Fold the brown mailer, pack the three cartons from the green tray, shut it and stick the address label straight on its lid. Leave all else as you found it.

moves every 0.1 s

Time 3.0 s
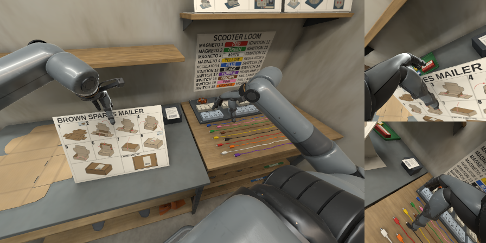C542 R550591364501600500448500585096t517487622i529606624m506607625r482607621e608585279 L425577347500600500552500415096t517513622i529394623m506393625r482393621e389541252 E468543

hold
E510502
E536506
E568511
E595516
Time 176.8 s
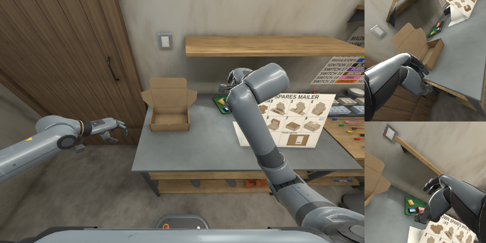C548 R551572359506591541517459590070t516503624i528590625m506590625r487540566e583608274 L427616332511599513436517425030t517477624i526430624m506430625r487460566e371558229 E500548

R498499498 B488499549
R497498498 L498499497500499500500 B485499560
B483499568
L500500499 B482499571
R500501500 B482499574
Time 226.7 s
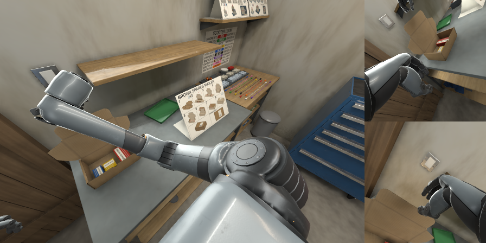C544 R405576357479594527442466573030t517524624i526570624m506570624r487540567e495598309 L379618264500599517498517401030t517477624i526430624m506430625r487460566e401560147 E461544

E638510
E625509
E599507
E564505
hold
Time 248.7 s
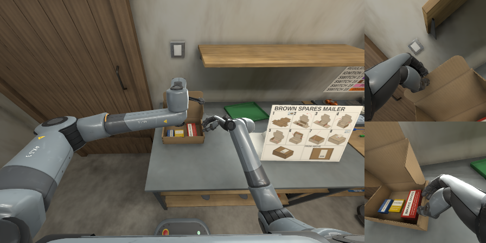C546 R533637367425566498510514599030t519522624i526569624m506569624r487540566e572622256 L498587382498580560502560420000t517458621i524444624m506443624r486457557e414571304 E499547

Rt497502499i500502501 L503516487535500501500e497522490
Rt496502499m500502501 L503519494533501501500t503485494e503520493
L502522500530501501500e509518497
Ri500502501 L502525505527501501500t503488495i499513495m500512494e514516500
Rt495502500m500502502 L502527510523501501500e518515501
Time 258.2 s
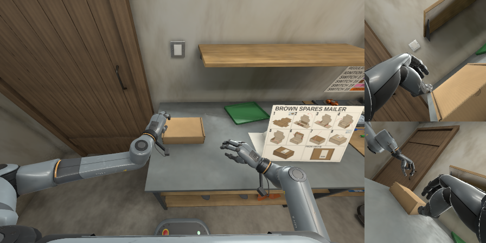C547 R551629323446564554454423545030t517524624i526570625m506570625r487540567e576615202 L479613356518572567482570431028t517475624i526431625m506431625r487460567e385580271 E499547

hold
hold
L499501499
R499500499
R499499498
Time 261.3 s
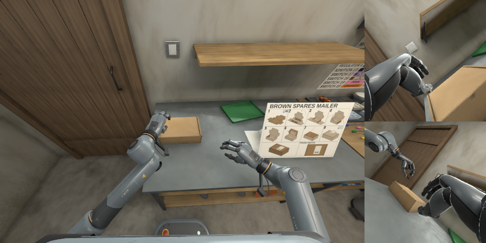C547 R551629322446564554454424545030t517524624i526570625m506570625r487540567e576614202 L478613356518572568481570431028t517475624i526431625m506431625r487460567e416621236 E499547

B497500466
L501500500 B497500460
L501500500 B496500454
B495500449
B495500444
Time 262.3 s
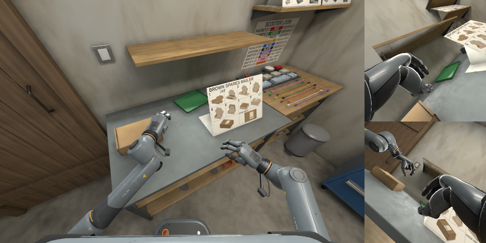C547 R551629322446564554454423545030t517524624i526570625m506570625r487540567e576614204 L479613356518572568481570431028t517475624i526431625m506431625r487460567e416621235 E499547

B493501419
B493501417
B493501415
B492501415
B492501414
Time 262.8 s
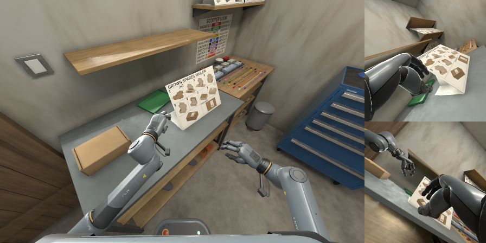C547 R551629322446564554454423545030t517524624i526570625m506570625r487540567e576614204 L479613356518572568481570431028t517475624i526431625m506431625r487460567e416621234 E499547

B493501414
B493501415
R500500500 L500500501 B493501416
B493501418
B493501420
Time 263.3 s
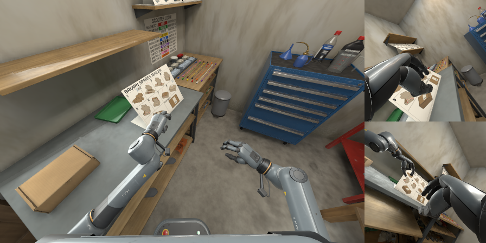C547 R551629322446564554454423545030t517524624i526570625m506570625r487540567e576614204 L479613356518572568481570431028t517475624i526431625m506431625r487460567e416621235 E499547

B493501424
B494501427
B494501431
L499500500 B494501435
B495501440
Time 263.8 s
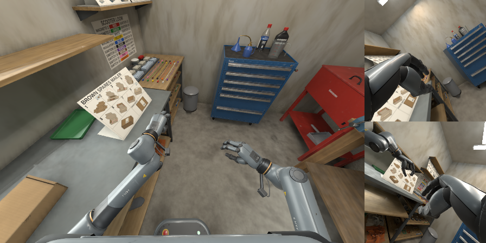C547 R551629322446564554454423545030t517524624i526570625m506570625r487540567e576614203 L479613356518572568481570431028t517475624i526431625m506431625r487460567e416621235 E499547

B496501446
R499500500 B496501451
B496501456
R499500500 L499500500 B497501462
B498501469
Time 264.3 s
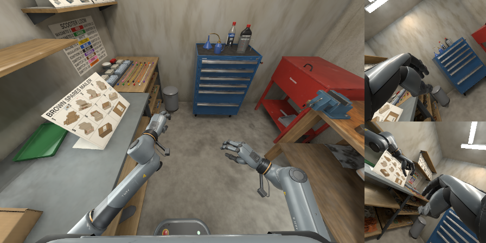C546 R551629322446564554454423545030t517524624i526570625m506570625r487540567e576614202 L479613356518571568481570431028t517475624i526431625m506431625r487460567e416621236 E499547

B498501476
R499500501 L499500500 B498501482
B499501489
L499500499
B503501499
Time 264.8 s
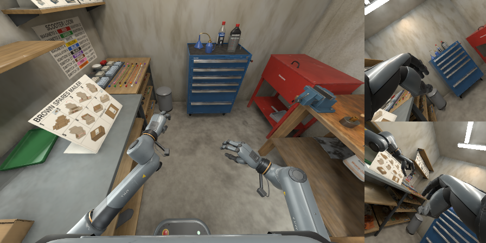C546 R551629323446564554454423545030t517524624i526570625m506570625r487540567e576614201 L478613356518571568481570431028t517475624i526431625m506431625r487460567e416621237 E499547

B507501500
B512501499
B516500498
B521500496
R500500501 B526500495
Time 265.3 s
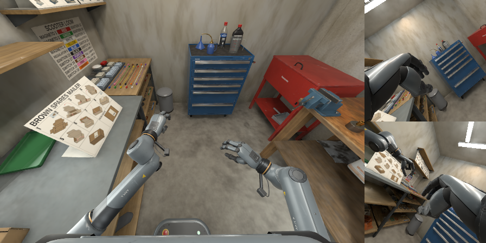C546 R551629323446564554454423545030t517524624i526570625m506570625r487540567e576614200 L478613356518571568481570431028t517475624i526431625m506431625r487460567e416621236 E499547

B531500495
B535500495
B539500495
B543500494
B547499494
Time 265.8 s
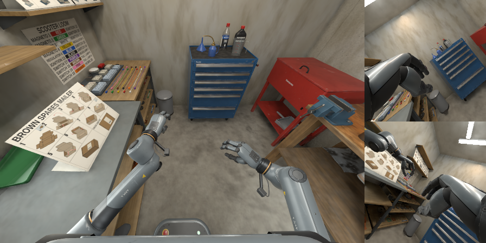C546 R551629323446564554454423545030t517524624i526570625m506570625r487540567e576615199 L478613356518571568481570431028t517475624i526431625m506431625r487460567e416621234 E499547

B550499494
B554499496
B557499498
B561499498
B563499498
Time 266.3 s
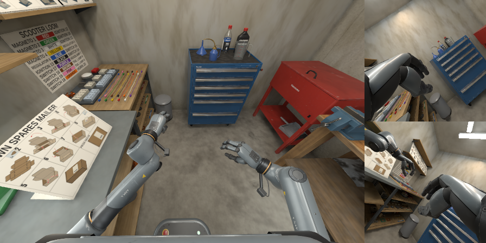C546 R551629323446564554454423545030t517524624i526570625m506570625r487540567e576615198 L478613356518571568481570431028t517475624i526431625m506431625r487460567e416621233 E499547

B566499499
B568499500
B570499501
B572499501
B573499502
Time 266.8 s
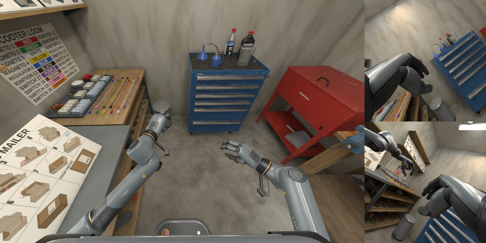C546 R551629323446564554454423545030t517524624i526570625m506570625r487540567e576614197 L478613356518571568481570431028t517475624i526431625m506431625r487460567e416621233 E499547

B574499502
B575499502
B575500503
B576500503
B576500502
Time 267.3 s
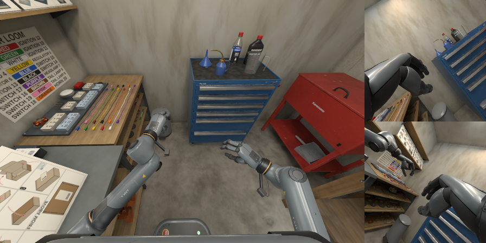C547 R551629323446564554454423545030t517524624i526570625m506570625r487540567e576614197 L478613356518571568481570431028t517475624i526431625m506431625r487460567e416621232 E499547

B575500500
B574500501
B573500501
B572500500
B570500500
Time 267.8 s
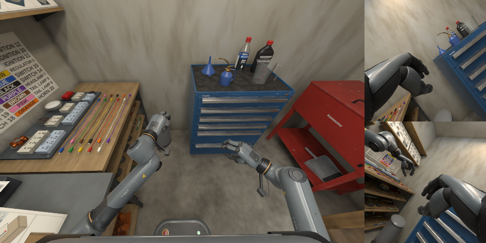C547 R551629322446564554454424545030t517524624i526570625m506570625r487540567e576614197 L478613356518572568481570431028t517475624i526431625m506431625r487460567e416621233 E499547

B568500500
B566500501
B563500501
B560500501
B557500500
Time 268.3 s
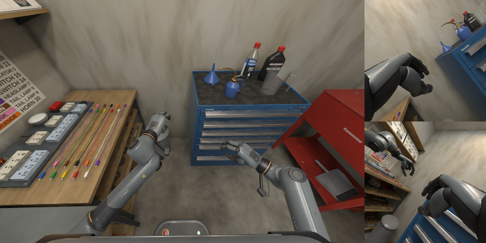C547 R551629322446564554454424545030t517524624i526570625m506570625r487540567e576614198 L478613356518572568481570431028t517475624i526431625m506431625r487460567e416621233 E499547

B554500500
B551500500
B547500500
B543500500
B539500500
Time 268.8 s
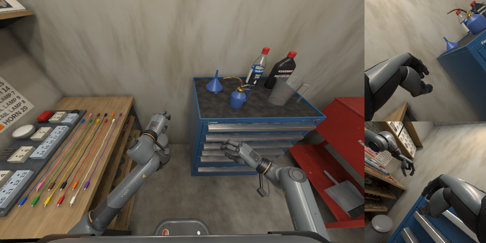C547 R551629322446564554454424545030t517524624i526570625m506570625r487540567e576614199 L478613356518572568481570431028t517475624i526431625m506431625r487460567e416621234 E499547

B535500500
B530500500
B525500500
L500499499 B521500501
B517500500
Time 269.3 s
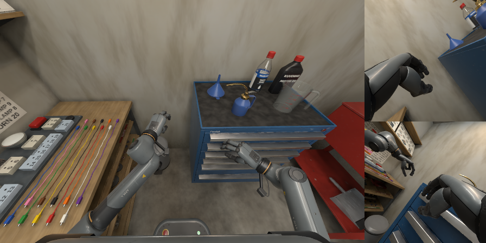C547 R551629322446564554454424545030t517524624i526570625m506570625r487540567e576614200 L478613356518572568481570431028t517475624i526431625m506431625r487460567e416621236 E499547

B512500500
B506500500
hold
B500500504
B500500508
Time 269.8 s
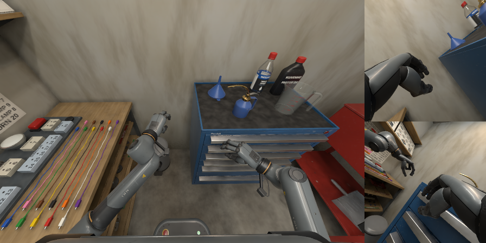C546 R551629323446564554454423545030t517524624i526570625m506570625r487540567e576615201 L478613356518571568481570431028t517475624i526431625m506431625r487460567e416621237 E499547

B500500513
B500500513
B500500510
hold
B500500501
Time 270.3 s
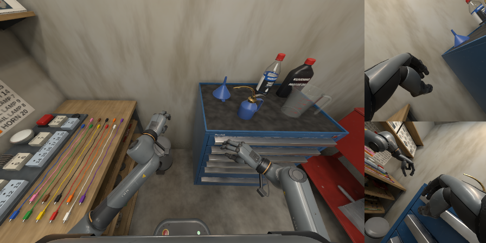C547 R551629323446564554454423545030t517524624i526570625m506570625r487540567e576614201 L478613356518571568481570431028t517475624i526431625m506431625r487460567e416621237 E499547

B500500501
B500500503
B500500506
B500500508
B500500508
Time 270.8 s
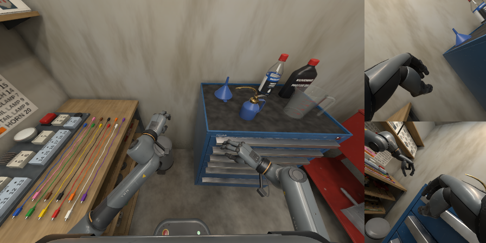C547 R551629323446564554454423545030t517524624i526570625m506570625r487540567e576614201 L478613356518571568481570431028t517475624i526431625m506431625r487460567e416621237 E499547

B500500508
B500500508
B500500508
B500500507
B500500507
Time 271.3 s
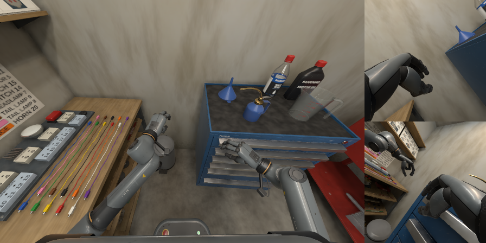C547 R551629323446564554454423545030t517524624i526570625m506570625r487540567e576614201 L478613356518571568481570431028t517475624i526431625m506431625r487460567e416621237 E499547

B500500505
B500500504
hold
hold
hold
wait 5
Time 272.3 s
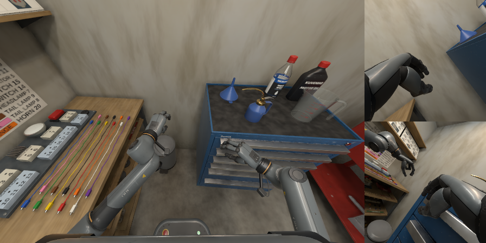C547 R551629323446564554454423545030t517524624i526570625m506570625r487540567e576614201 L478613356518571568481570431028t517475624i526431625m506431625r487460567e416621237 E499547

Rm500501500
hold
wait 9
B491500500
B477500500
B465500500
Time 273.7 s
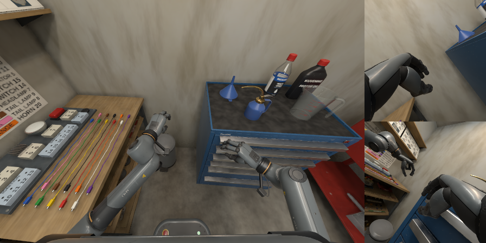C547 R551630322446565553454424546030t516524624i526570625m506571625r487540567e576614201 L478614355518572567481569431028t517475624i526431625m506431625r487460567e416621237 E499547

B464500500
B473500500
B489500502
Rm500499500 B499500507
B502500518
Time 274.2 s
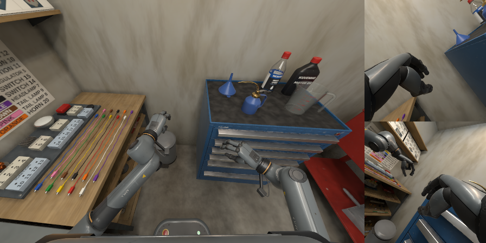C547 R551629322446564554454424545030t516524624i526570625m506570625r487540567e576614200 L478613355518572567481570431028t517475624i526431625m506431625r487460567e416621236 E499547

B501500530
B500500541
R498499498 L498498497 B500500550
B500500558
B500500566
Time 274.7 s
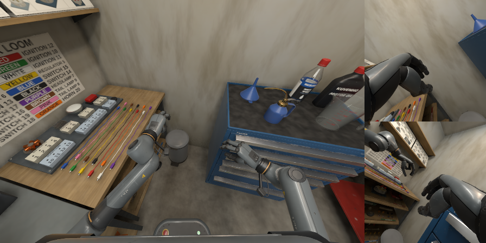C547 R551629323446564554454423545030t516524624i526570625m506570625r487540567e575615199 L478613356518572568481570431028t517475624i526431625m506431625r487460567e416621238 E499547

B500500571
L499499498 B500500576
R499499499 B500500579
L499500500 B500500581
B500500580
